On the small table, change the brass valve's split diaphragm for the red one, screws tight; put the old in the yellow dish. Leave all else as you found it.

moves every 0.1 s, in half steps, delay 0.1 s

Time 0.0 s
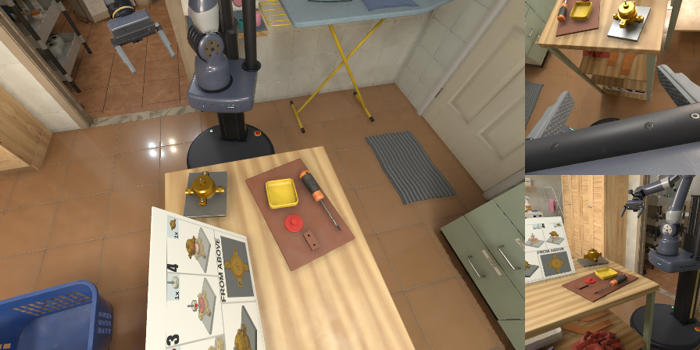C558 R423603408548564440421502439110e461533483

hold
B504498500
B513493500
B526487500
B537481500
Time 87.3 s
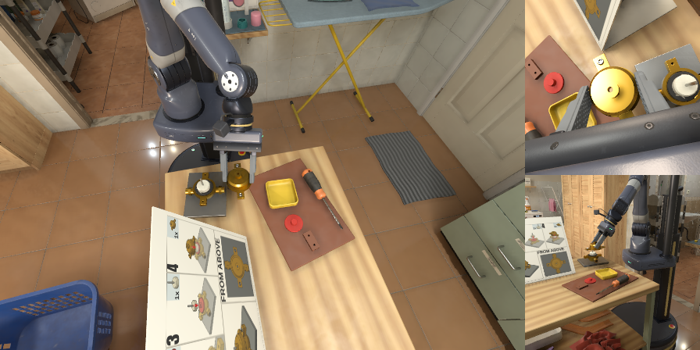C558 R490630326498581441400500504057e442536412

R602506453500484500500
R584506432500484500500
R557506407500486497500
R529504392499486498500
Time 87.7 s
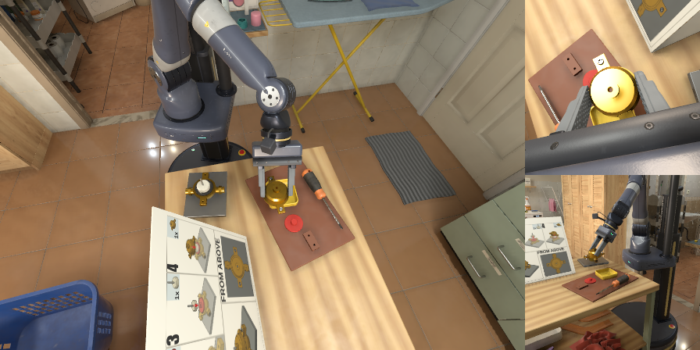C558 R510631318503581442400499494057e456544401

R509504384499486498500
R500504381499488498500
R495502381499488498500
R493504385497488500500
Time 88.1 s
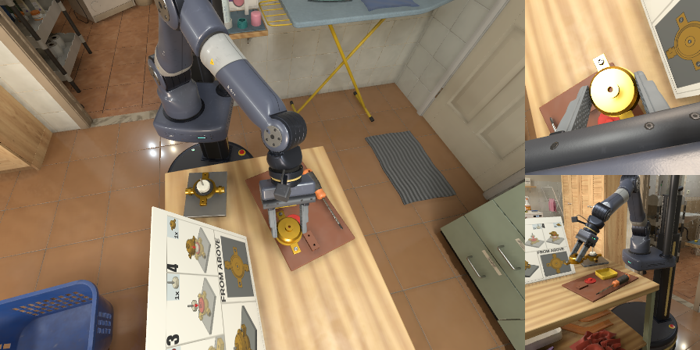C558 R517633291510582443401500483057e461555385

R492510394497490500500
R494520411499492498500
R494536443499494498500
R493554473
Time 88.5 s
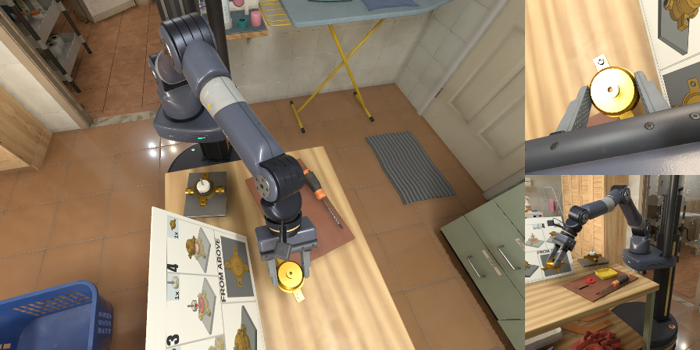C558 R517637268514582444403500475057e463570370

R494560492
R496564498
R496556501
R497546502
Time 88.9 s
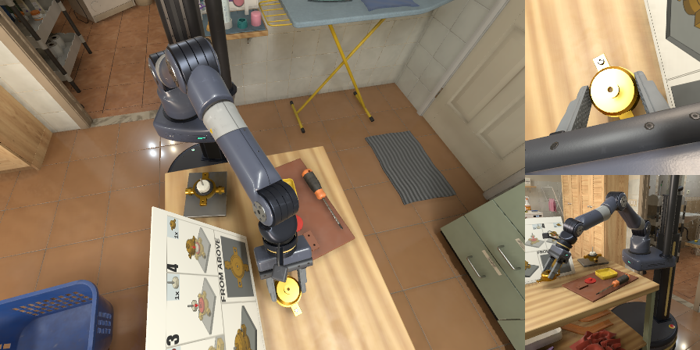C558 R516648264515581444403500474057e464577366

R498530504
R500516503
R498504501
R497500502500500500523
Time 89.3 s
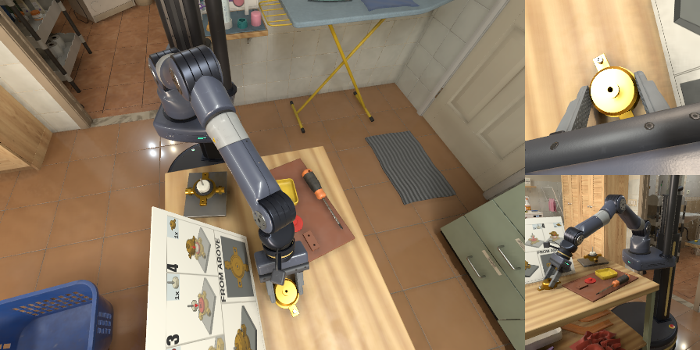C558 R516658264515581444403500474057e465580364

hold
hold
hold
hold
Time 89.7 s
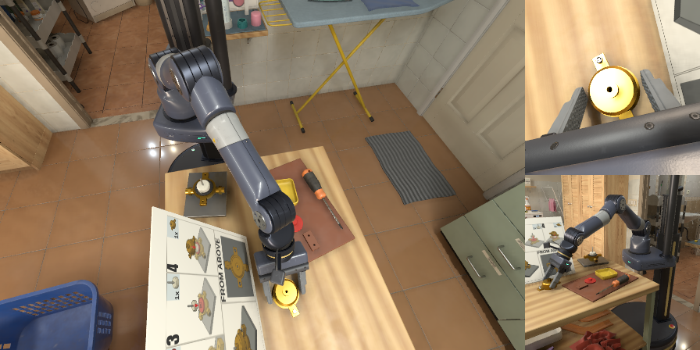C558 R516659264515581444403500474076e465580364

hold
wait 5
R498496504
hold
hold
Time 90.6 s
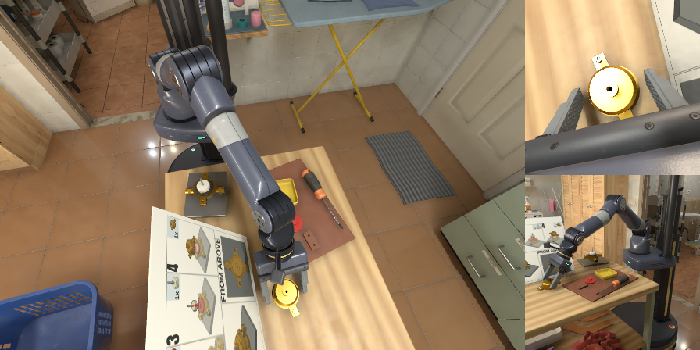C558 R516658264515581444403500474080e465580364

hold
R498480504497500500500
R497460507496500498500
R496436515495500496500
R490426531495500496475
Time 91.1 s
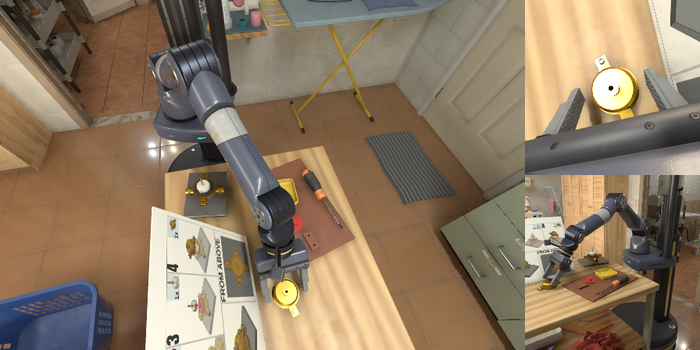C558 R516654265516580442403500474080e464577366

R480436565500504500500
R471458598505506504500
R465474614508508504500
R462480617508508504500
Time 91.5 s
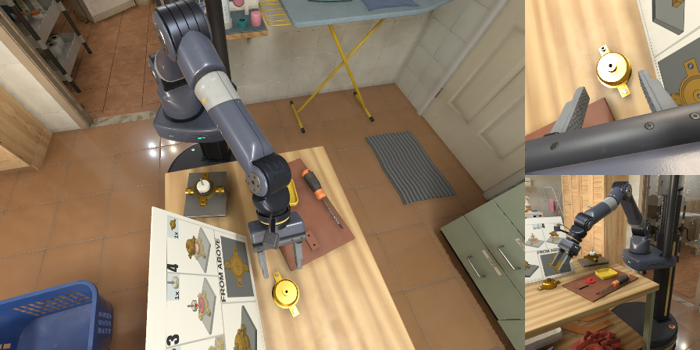C558 R512642278515580442403501476062e460561377

R456482616508508504500
R450482610506510505500
R432482601505514504500
R417482590501518502500
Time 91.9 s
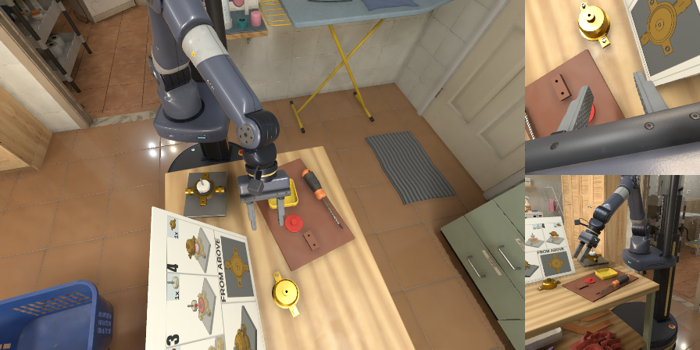C558 R503637303509583445402499483055e453546393

R406482578500520500500
R402482573499522498500
R398482571497522500500
R400482570497520500500
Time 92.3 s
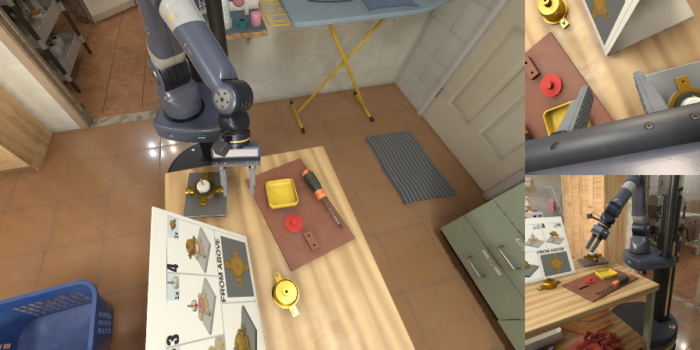C558 R484633321501582443400499497055e441536409

R410484563497518500500
R423486554498516501500
R443490540500512500500
R462492526500508500500
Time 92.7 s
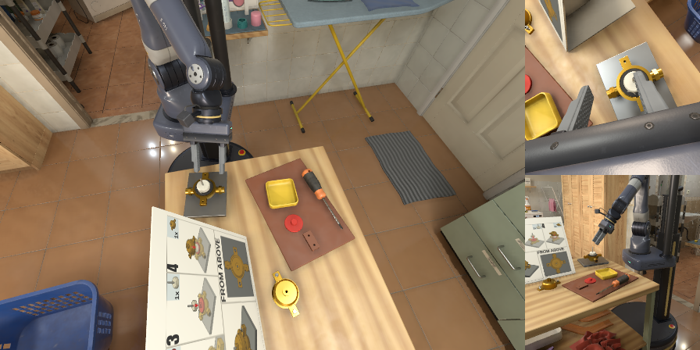C558 R465630335494581442400500510055e429532424

R481496511500506500500
hold
R497500500
R498500501
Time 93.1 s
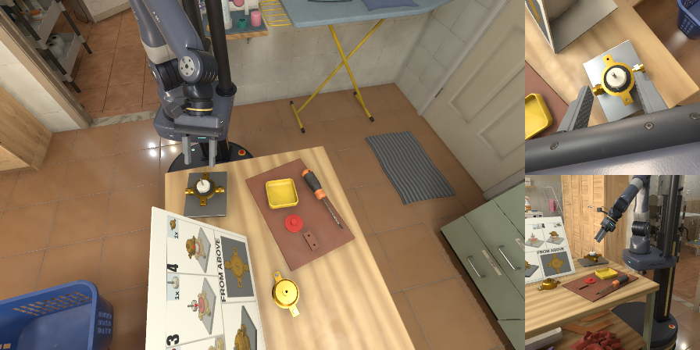C558 R460629338492581442401501514055e426531428

R498502501
R498512494
R498522487
R495534479
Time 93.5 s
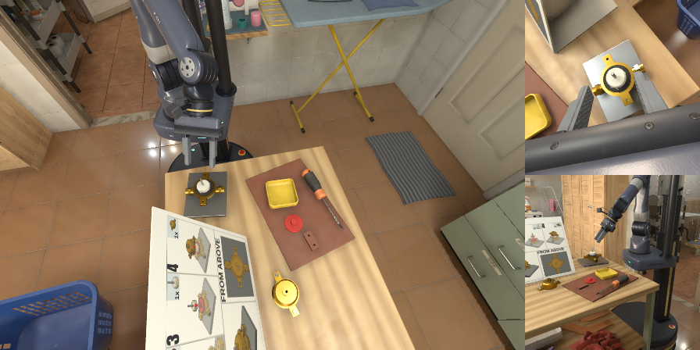C558 R460630338492581442401500514055e426531427

R496544476500500500497
R496542481
R497534485500500500496
R496530491
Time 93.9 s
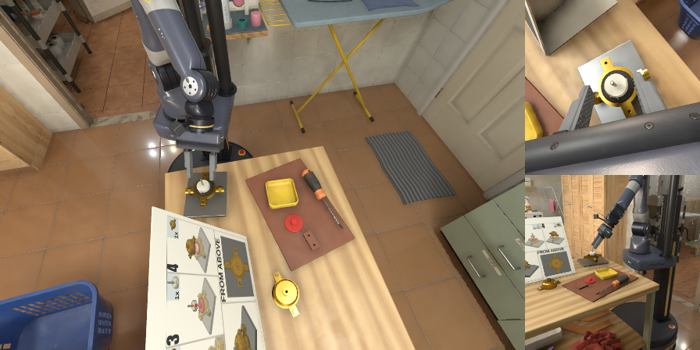C558 R460639333492581442401500514052e431533419

R498528494
R498524497
R498520497
R499512498
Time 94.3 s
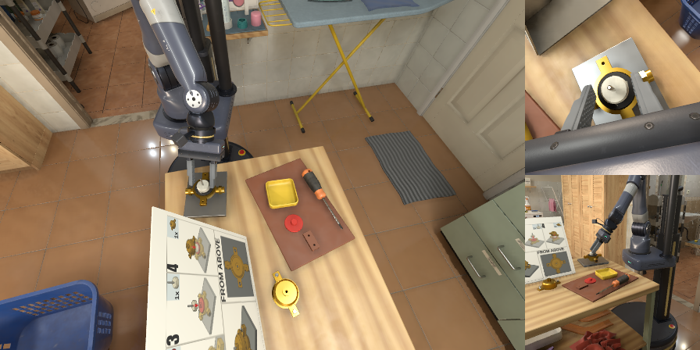C558 R459645332492581442401500514048e435534413

hold
hold
R498498501500498500497
R498500501500498500497
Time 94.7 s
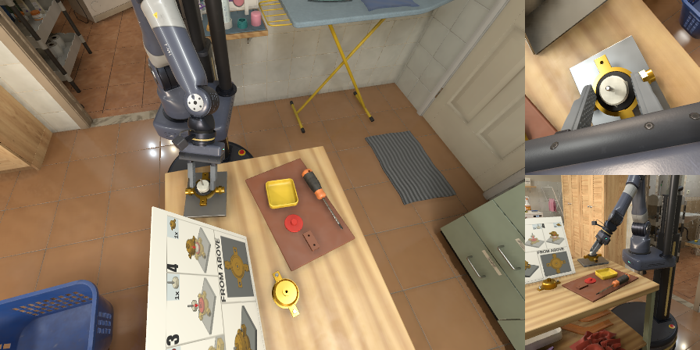C558 R459647331492581442401500514048e435535412

R498500501500500500497
R497498500500500500497
hold
R498500501499500498497
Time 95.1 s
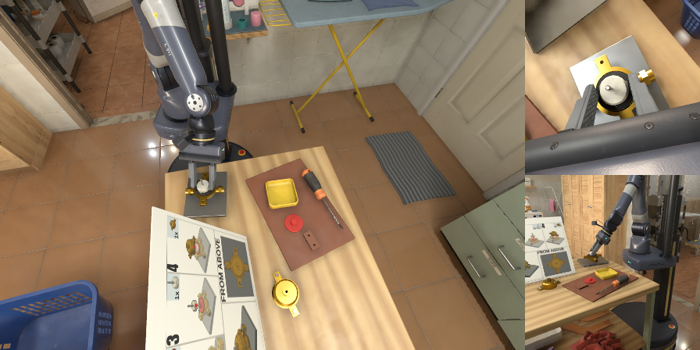C558 R459647331492581442401500513042e435535412

hold
R498498501500500500497
hold
R500500500500500500497
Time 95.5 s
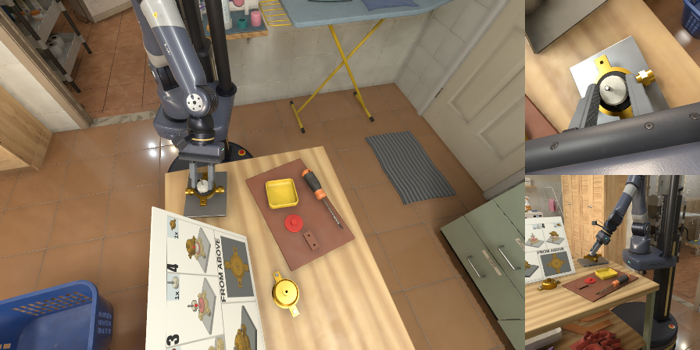C558 R459647331493581442401501513036e435535412

hold
R500500500500500500497
R498500501500500500497
R498500501500500500497
R498500501500500500497
R498500501500500500497
R498500501500500500497
R498498501500500500497
R497482500500500500497
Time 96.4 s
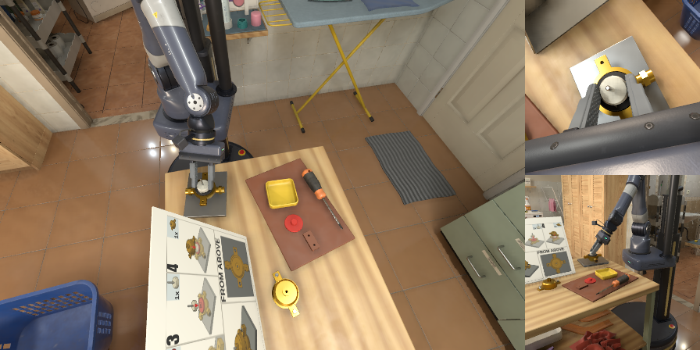C558 R459647331492581442401500513035e435535412

R503466498500502500497
R526462492500512500497
R553468485500522500497
R583486479500532500500
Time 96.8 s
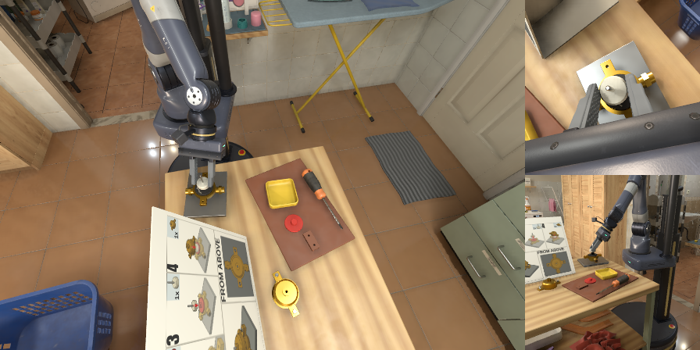C558 R462641330490581442401500517035e435534414

R599504475500538500500
R593522476500536500500
R577532481499530498500
R548548488499518498500
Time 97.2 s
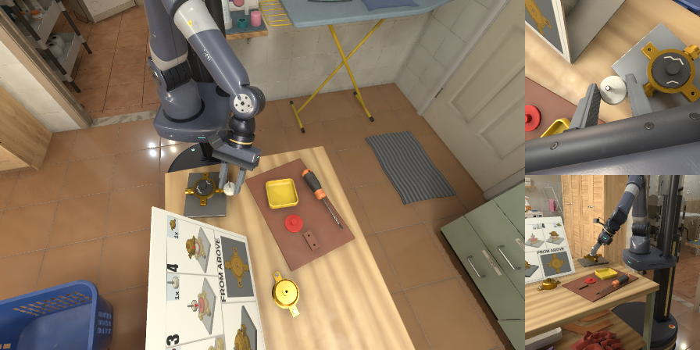C558 R481642325475581447409499542035e450541404

R519560496500508500500
R503560498
R500550500499500498497
R498536501499500498497
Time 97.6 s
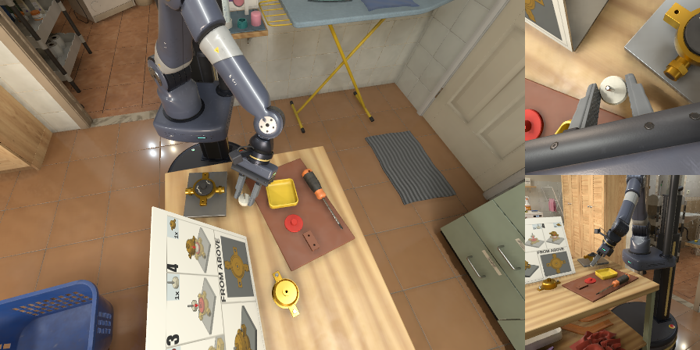C558 R488654323470581450414500551035e461548396

R497520502500500500497
R497508502500500500497
R498502501500500500520
hold
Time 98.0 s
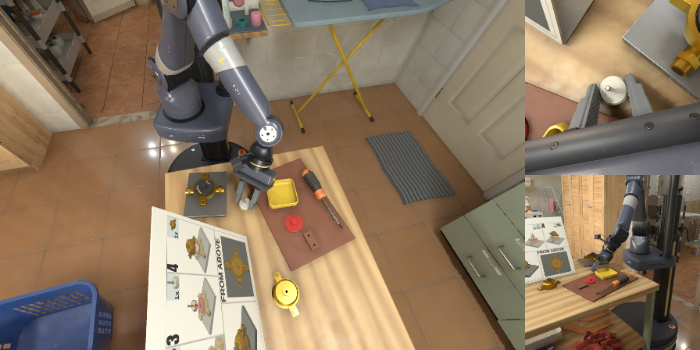C558 R488659324470581449414500551035e463551394

hold
hold
hold
hold
R500482503498498497500
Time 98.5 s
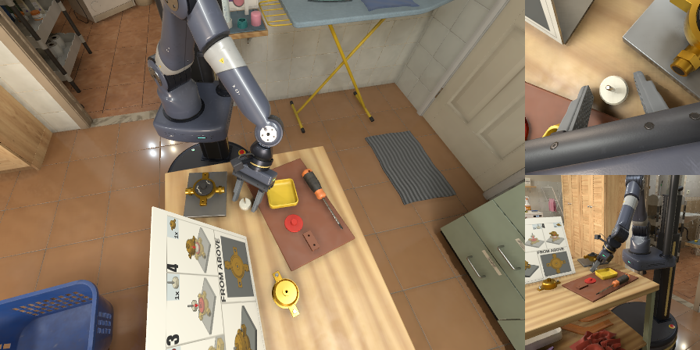C558 R488659324470581450414500551055e463551394

R501462504494498495500
R502438510493496493500
R499424520493492490480
R478428545499476496500
